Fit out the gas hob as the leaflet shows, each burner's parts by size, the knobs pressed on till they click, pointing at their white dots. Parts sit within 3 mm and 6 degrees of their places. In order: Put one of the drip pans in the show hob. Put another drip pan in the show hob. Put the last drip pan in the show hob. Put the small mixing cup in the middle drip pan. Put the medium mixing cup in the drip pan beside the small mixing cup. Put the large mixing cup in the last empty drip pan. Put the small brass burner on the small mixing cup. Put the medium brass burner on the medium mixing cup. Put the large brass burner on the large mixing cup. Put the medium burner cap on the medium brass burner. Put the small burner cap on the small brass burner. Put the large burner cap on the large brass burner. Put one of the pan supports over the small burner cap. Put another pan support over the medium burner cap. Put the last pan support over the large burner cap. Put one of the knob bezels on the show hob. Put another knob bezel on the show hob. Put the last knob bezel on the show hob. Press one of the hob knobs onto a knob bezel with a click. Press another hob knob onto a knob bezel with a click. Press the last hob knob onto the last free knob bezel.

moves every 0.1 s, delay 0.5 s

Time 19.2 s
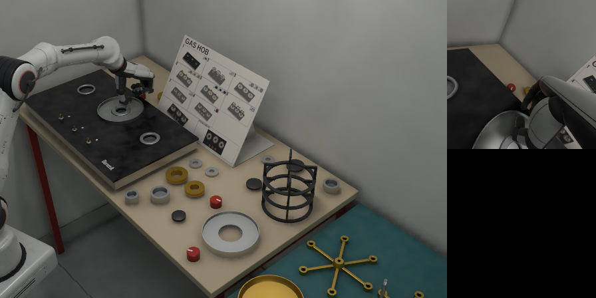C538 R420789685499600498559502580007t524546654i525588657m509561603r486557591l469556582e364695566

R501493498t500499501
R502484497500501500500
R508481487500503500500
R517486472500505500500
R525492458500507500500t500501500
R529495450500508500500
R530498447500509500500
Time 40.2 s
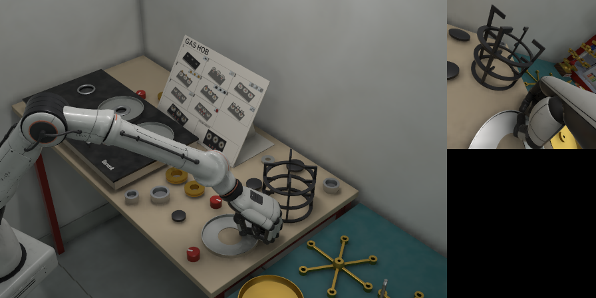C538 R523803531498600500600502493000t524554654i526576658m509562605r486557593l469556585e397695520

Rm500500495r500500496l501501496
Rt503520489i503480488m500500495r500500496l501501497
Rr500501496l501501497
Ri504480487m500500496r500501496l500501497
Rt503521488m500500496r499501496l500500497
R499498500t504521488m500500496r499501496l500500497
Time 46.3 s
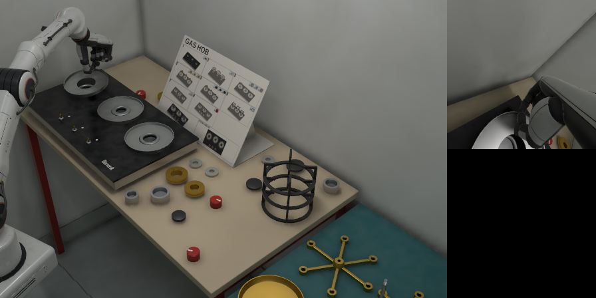C538 R379780721500600497534503594000t524556654i527573657m509564589r485561579l469559572e354715588

hold
hold
hold
hold
hold
hold
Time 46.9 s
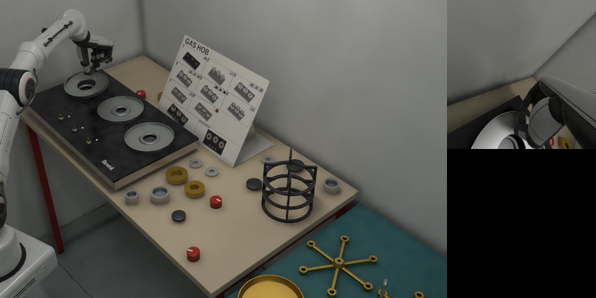C538 R379781722500600498534502594000t524556654i527573657m509564589r485561579l469559572e355715588

hold
R499498499499500501500
R497497501498500502500
R497499501498500501500
R498502499
R500503499
R501503499
R500505498
R500505498
R500504499
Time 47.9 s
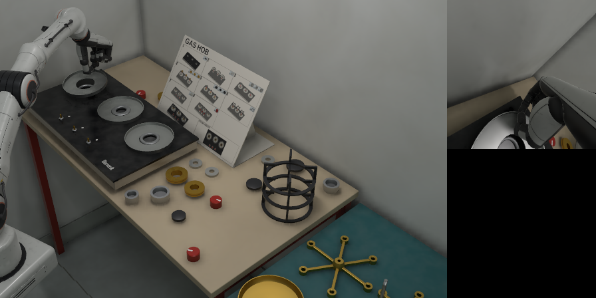C538 R378781722499600496534504594000t524556654i527573657m509564589r485561579l469559572e355718590

R501504499
R501504498
R500504498
R500504499
R500505499
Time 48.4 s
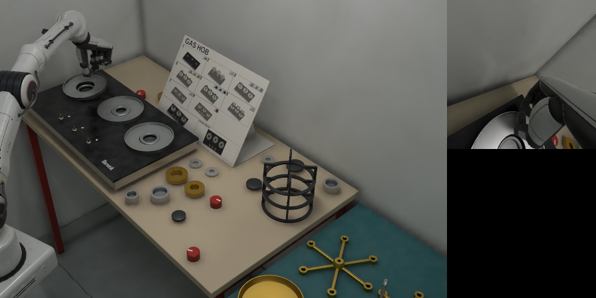C538 R378784722499600496534505594000t524556654i527573657m509564589r485561579l469559572e355718590

R501505499t505518490i504484490
R500503498t502508496i501493496
Rt500499500i500499500
R500499499i500501500
Rt500498500i500501500
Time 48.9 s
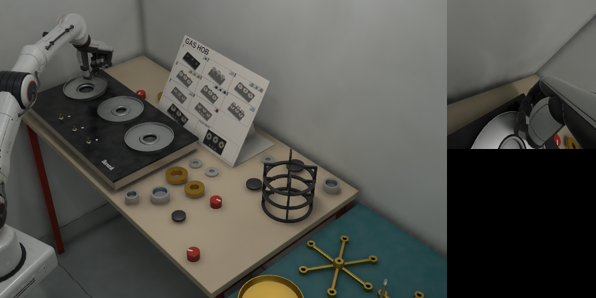C538 R378787722499600495534505594000t524556654i527573657m509564589r485561579l469559572e355719590

Rt500498500i500502500
Rt500496500i499505500m500500501r500500501l500500501
Rt500490500i498514499m500501505r500499502l500499502
Ri499511499m500498509r500497508l501497507
Rt500496500m500498511r500498505l501498505
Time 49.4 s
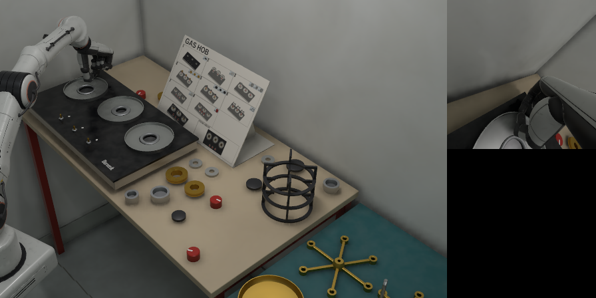C538 R378789722499600495534505594000t524554654i526574657m509564589r485561579l469559572e355719590

Ri500501500m499498510r500498509l501498507
Rm500498505r500499507l501499506
Rm500500503r500499506l501498504
Rm500500502l501500502
Rr500500501l501500501
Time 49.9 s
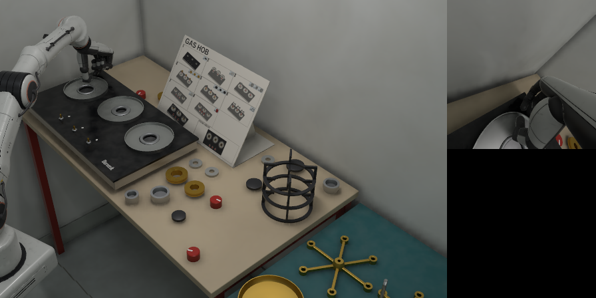C538 R378789722499600496534505594009t524545654i525587657m509564594r486559583l469558575e355719590

Rr500500501
hold
hold
hold
R501499498
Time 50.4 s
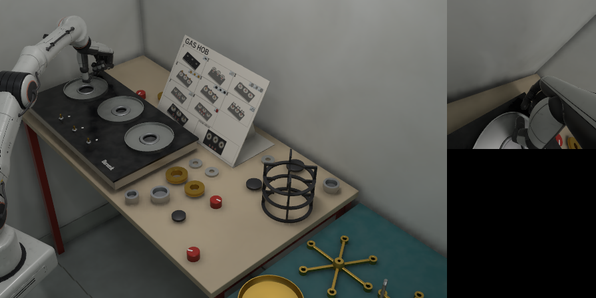C538 R378789722499600496534505594008t524545654i525588657m509561605r486557593l470555584e355719590

R501499497
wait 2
R501491499
R501482499
R500475498
R500475498
R500480499
R500487499
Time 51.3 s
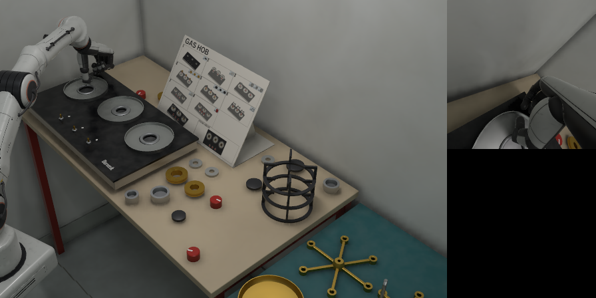C538 R378789722499600496534505594008t524545654i525588657m509561605r486557594l470555584e355718590

R500493498
hold
hold
hold
Rt501499502i499502503m500501502
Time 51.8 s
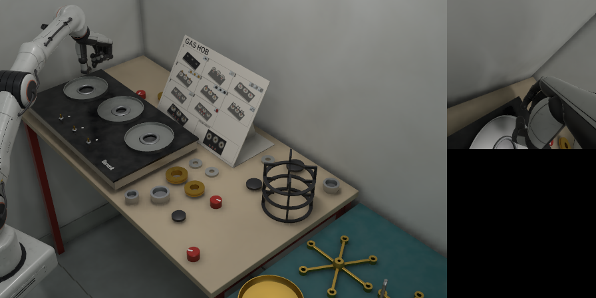C538 R378778722499600496534504594008t524545654i525588657m509561605r486557594l470555584e355718590

Rt501491510i498514514m499502516
Rt500472522i501535522m498513545
Rt499456520i507550516m497553565
Rt498453509i506539505m501584552
Rt498469499i508521497m502569523
Rt498486497i504507498m503535502
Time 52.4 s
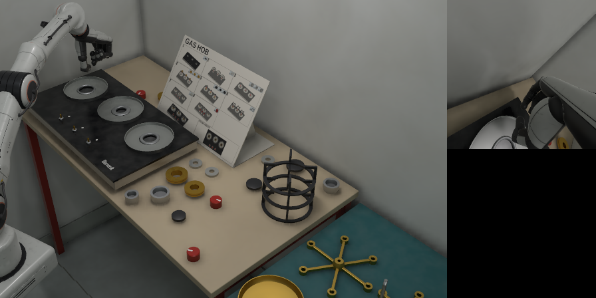C538 R378777722499600496534505594009t524545655i525589657m509561605r486557594l470555584e355718590

Rt499495499m501510499
Rt499497499
Ri501503499
hold
hold
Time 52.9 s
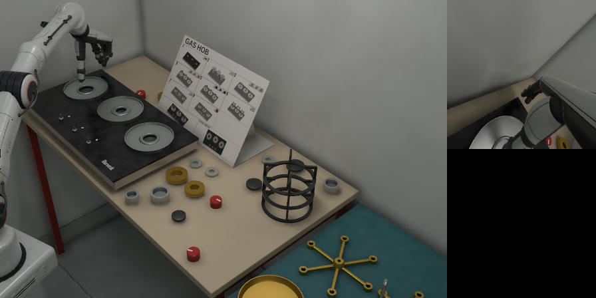C538 R378777722499600495534505594134t522488676i532643679m508644678r486557594l470555584e355718590

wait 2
R504497490t500506502i500498501m500499500
R507496479t500513502i500493501m500493500
R512494467501501500500t500517501i500488500m500488500
R514496459t500512500i500489500m500488500
R517497452500502500500t500509499i500490499m500488500
